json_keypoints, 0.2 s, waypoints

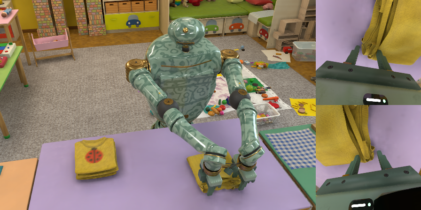R 660 -58 768, -17 1 -99, 99 0 -17, 50. L 663 78 764, -19 0 -98, -98 0 19, 50. Base. Camera 1376 -425 1683, -81 19 -55, 23 97 -1
{"right": {"points": [681.0, -59.3, 886.0, 625.7, -57.9, 773.9, 695.1, -57.8, 761.7]}, "left": {"points": [685.0, 77.8, 881.9, 628.2, 77.4, 770.5, 697.2, 77.7, 757.5]}, "base": [0.0, 0.0, 0.000]}

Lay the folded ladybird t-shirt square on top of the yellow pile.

{"right": {"points": [679.4, -58.8, 883.9, 625.8, -57.9, 770.9, 695.4, -58.0, 759.9]}, "left": {"points": [684.9, 77.8, 881.8, 628.1, 77.4, 770.4, 697.1, 77.8, 757.4]}, "base": [0.5, 0.0, 0.000]}
